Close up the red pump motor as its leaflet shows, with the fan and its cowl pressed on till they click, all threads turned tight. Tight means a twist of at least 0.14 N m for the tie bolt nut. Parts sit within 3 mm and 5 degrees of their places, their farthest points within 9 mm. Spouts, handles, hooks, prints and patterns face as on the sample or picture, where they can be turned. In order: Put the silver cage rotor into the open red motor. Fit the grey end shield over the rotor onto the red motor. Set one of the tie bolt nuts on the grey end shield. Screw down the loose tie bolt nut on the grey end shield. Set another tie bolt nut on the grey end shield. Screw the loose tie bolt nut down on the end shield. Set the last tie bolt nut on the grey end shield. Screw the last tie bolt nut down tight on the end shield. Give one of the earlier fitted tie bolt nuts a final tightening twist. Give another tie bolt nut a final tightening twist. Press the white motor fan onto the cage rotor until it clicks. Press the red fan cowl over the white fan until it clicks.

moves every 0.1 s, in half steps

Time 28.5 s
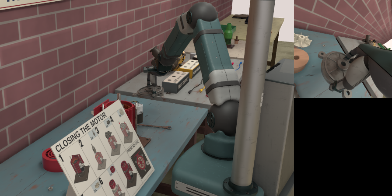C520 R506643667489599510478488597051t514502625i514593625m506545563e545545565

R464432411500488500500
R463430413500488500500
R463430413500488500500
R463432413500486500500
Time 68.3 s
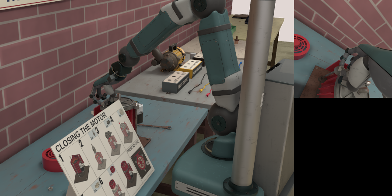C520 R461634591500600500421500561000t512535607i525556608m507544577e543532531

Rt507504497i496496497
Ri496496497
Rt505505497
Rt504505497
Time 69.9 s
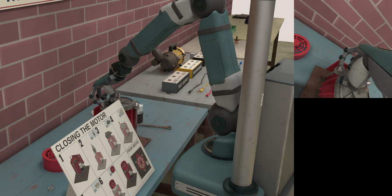C520 R461634591500600501421500561000t509537606i526556608m507544577e543532531

Rt505503498
Rt506503498i496496497
Rt506503498i495496497
Rt507504498
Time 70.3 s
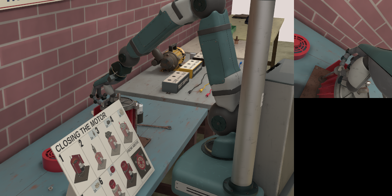C520 R461634591500600500421500561001t513535606i523557609m507544577e543532531

Rt506504497i496496497
Rt506505497
hold
Rt502499500i499500499
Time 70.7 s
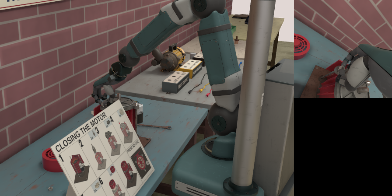C520 R461635591500600500421500561002t518534606i519558608m507544577e543532531

Rt502498500i499503500
Rt502497500i499505500
Rt499498500i501504500
Rt494499500i505501500
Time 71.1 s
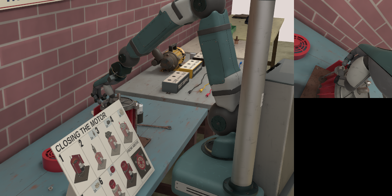C520 R461635591500600500421500561007t518531606i519563608m507544577e543532531

Rt490501500i509498500
Rt489502500i509496500
Rt494503500i505496500
Rt499505499i500494498
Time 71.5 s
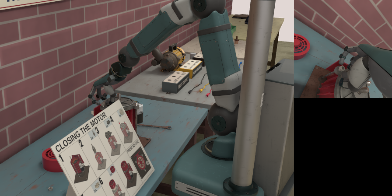C520 R461635591500600500421500561003t508533606i528559608m507544577e543532531

Rt504507499i496493498
Rt505507498i496493497
Rt505504499i497495498
Ri497496498
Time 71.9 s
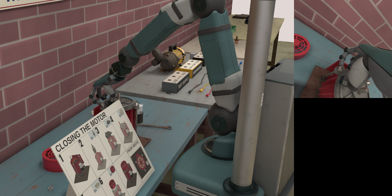C520 R461634591500600501421500561000t510536606i526556608m507544577e543532531

Rt506503498i496496498
Rt506503498
Rt507504497i496496497
Rt507504497i496496497
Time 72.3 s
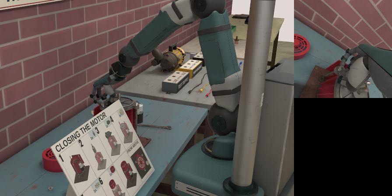C520 R461634591500600500421500562001t514535607i523557608m507544577e543532531

Ri496496497
Rt505505497
hold
Rt502498500i499502500
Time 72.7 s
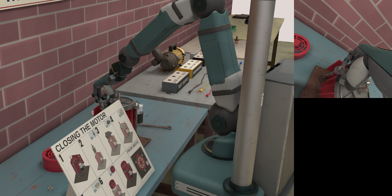C520 R461635591500600500421500562002t518534606i519558608m507544577e543532531

Rt502497500i499505500
Rt501497500i500505500
Rt496499500i503502500
Rt491500500i508499500
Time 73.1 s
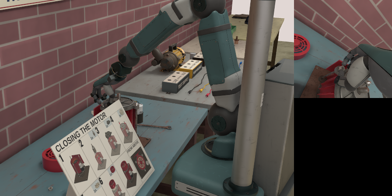C520 R461635591500600500421500561007t517531606i520562608m507544577e543532531

Rt489502500i510497500
Rt492503500i507496500
Rt497504500i502495499
Rt502506499i497493498
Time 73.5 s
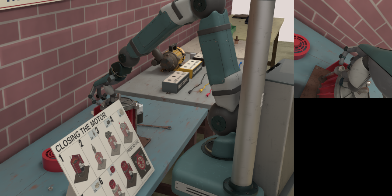C520 R461635591500600500421500561001t508535606i528557608m507544577e543532531

Rt505507498i496492497
Rt505505499i496495498
Rt505504499
R500502500t505503498
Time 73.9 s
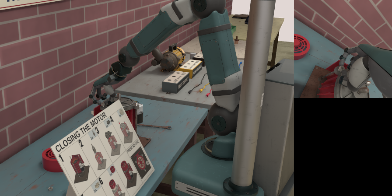C520 R461634591500600501421500561000t510536607i526556608m507544577e543532531

Rt506503497i497496497
Rt506504497i496496497
Rt507504497i496496497
Ri496496497
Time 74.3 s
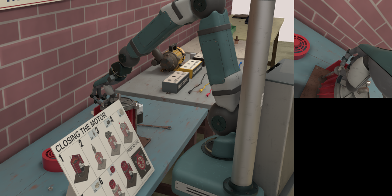C520 R461635591500600500421500562001t515535606i522558608m507544577e542532531

Rt506505497i497495497
hold
Rt503499500i499500500
Rt502498500i499504500
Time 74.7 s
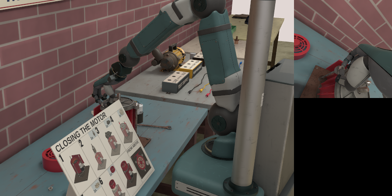C520 R461635591500600500421500562003t519534606i518558608m507544577e543532531

Rt501497500i499505500
Rt498498500i502503500
Rt493499500i506501500
Rt490501500i510498500
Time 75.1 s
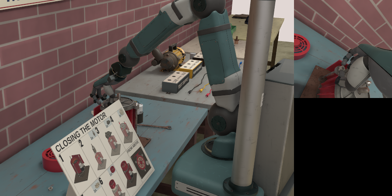C520 R461635591500600500421500561007t515531606i522562608m507544577e542532531

Rt490502500i508496500
Rt495503500i504495500
Rt500505499i499494498
Rt504507499i496493498
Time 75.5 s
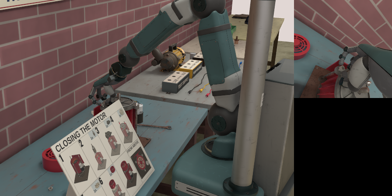C520 R461635591500600500421500561000t509535606i527556607m507544577e542532531

Rt506506499i496494498
hold
Rt505504498i497496498
Rt505504497i496496497
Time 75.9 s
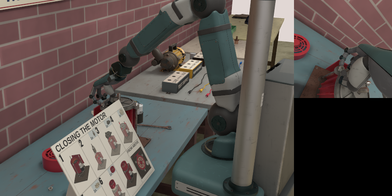C520 R461634591500600500421500561000t511536607i526556608m507544577e543532531

Rt506504497i496496497
Rt506504497i496496497
Rt506504497i496496497
Rt506505497
